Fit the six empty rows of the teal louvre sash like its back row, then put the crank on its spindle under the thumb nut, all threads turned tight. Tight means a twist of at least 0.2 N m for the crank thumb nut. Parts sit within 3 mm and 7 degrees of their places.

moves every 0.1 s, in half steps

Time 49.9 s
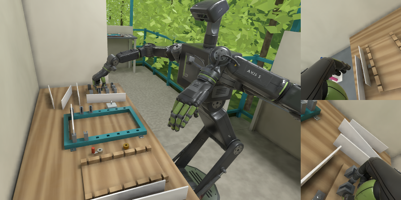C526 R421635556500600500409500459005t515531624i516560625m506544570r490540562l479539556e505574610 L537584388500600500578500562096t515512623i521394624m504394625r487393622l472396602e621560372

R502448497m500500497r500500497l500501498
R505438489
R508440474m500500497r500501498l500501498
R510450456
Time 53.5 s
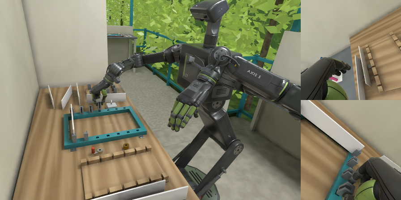C526 R436632497498600500408498462006t515531624i516560625m507545564r490542557l478541552e484587581 L537584388500600500578500562096t515512623i521394624m504394625r487393622l472396602e621560372

hold
R502500501
R503502499497500501500
R502504501
R502508501
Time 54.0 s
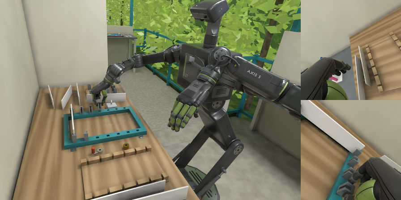C526 R436633497498600499408497462006t515531624i516560625m507545564r490542557l478541552e485588582 L537584388500600500578500562096t515512623i521394624m504394625r487393622l472396602e621560372

R500516500
R500522500
R502516501
hold
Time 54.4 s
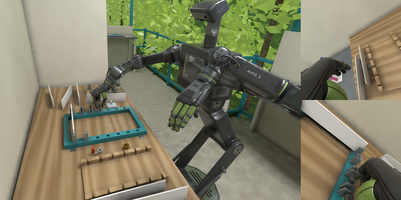C526 R436637497498600499408497462006t515531624i516560625m507545564r490542557l478541552e485589582 L537584388500600500578500562096t515512623i521394624m504394625r487393622l472396602e621560372

R502500501
hold
hold
hold
Rt500503499i500496499
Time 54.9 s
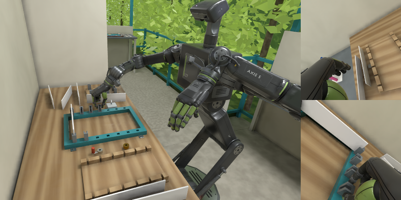C526 R436637497498600499408497462006t515531624i516560625m507545564r490542557l478541552e485589582 L537584388500600500578500562096t515512623i521394624m504394625r487393622l472396602e621560372

Rt500499500i500499500
Rt500498500i500502500
Rt500496500i500504500
Rt501496500i500505500
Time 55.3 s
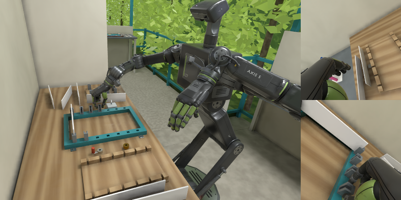C526 R436637497498600499408497462009t515529624i516562625m507545564r490542557l478541552e485589582 L537584388500600500578500562096t515512623i521394624m504394625r487393622l472396602e621560372

Rt500497500
Rt500499500i499504500m500500502r500500503l500499502
Rm500497505r500499504l501497503
R500496500r500499503l500499503
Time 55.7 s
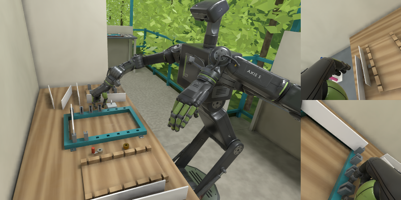C526 R436637497498600499408497462014t515526624i515567625m507544566r490541560l478540554e485589582 L537584388500600500578500562096t515512623i521394624m504394625r487393622l472396602e621560372

R500490500m500500503r500498504
R501478503500502500500m500500503l500500502
R501464503r500499503
R501454510500504500500m500500502r500500502
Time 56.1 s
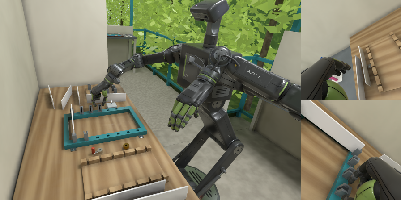C526 R436632497498600499407497463014t515526624i515568625m507542571r490539564l478539556e485588582 L537584388500600500578500562096t515512623i521394624m504394625r487393622l472396602e621560372

R499454523500510500500m500500502l500500502
R496462538500518500500r500501501
R492474555500528500500m499500502r500501501
R491486567501534498500m499501502l501500501
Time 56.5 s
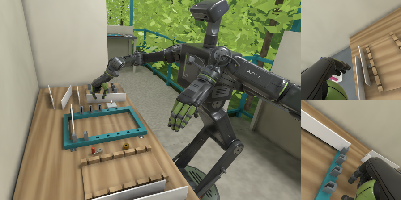C526 R435624505497600499403497476014t515526624i515568625m507542573r490540565l478539558e486584586 L537584388500600500578500562096t515512623i521394624m504394625r487393622l472396602e621560372

R491494574501536498500l501500501
R492498577500536500500m500501501e518484534
R492498577500538500500
R490498575501538498500
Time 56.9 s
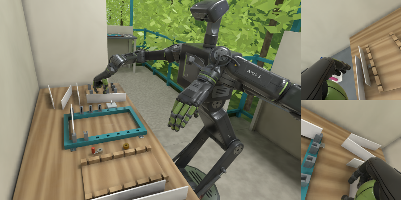C526 R433624522498600499400498504014t515526624i515568626m506543574r490540566l479539559e490582593 L537584388500600500578500562096t515512623i521394624m504394625r487393622l472396602e621560372

R490500575501538498500
R489498577500538500500
R491498578500538500500
R492500577501538498500
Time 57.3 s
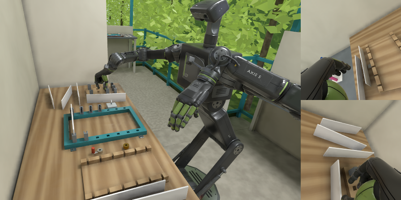C526 R430624538499600500405499532014t515526624i515568626m506543574r490540566l479539559e493580599 L537584388500600500578500562096t515512623i521394624m504394625r487393622l472396602e621560372

R490498575501538498500
R490498575500538500500
R490500575500538500500
R489498577501538498500
